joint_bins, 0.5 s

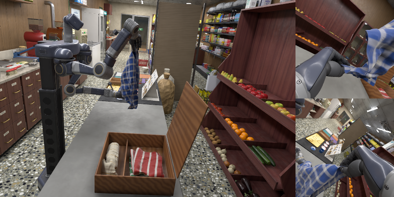R joints 24 99 -21 54 103 -106 -44, 513 -117 594, 16 40 -90, -5 91 40, 0, tips 15 37 125, 21 50 125, 4 47 126, -12 47 122, -27 51 109. L joints 73 -35 -57 102 72 -43 -32, 491 4 195, 48 -86 -17, -86 -42 -28, 0, tips 15 -42 125, 24 -51 126, 3 -48 126, -12 -47 122, -28 -49 109. Torso joints 629. Base. Camera 590 -1517 745, 3 94 -33, 100 0 8

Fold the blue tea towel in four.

145 110 111 157 133 139 156 0 128 128 128 128 128 128 128 128 128 128 128 128 128 128 128 164 200 103 146 100 78 221 0 128 128 128 128 128 128 128 128 128 128 128 128 128 128 128 129 128 128 128
